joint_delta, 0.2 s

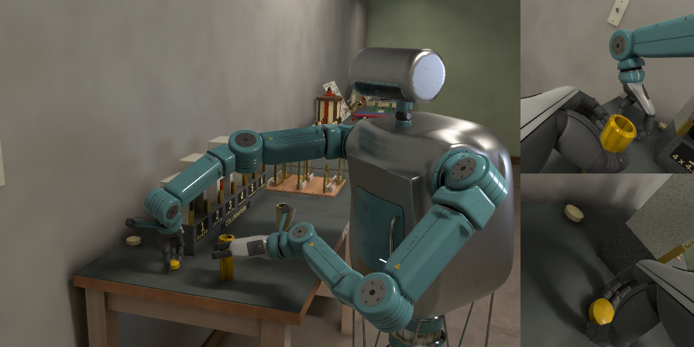R joints 99 15 -121 45 93 -98 149, 592 -300 11, 0 0 -100, -50 -87 0, 41, tips 15 19 124, 21 75 125, 4 75 125. L joints 54 8 -80 103 -15 -54 139, 470 -187 79, 18 -91 -37, -98 -19 0, 46, tips 15 -16 124, 21 -77 125, 4 -78 125. Torso joints 237. Base. Camera 883 1066 612, -36 -90 -25, -93 37 1

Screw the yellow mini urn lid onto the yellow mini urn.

R501502500505498502499493t500503500i500496500m500496500 L500500500500500500500492t500496500i500505500m500504500
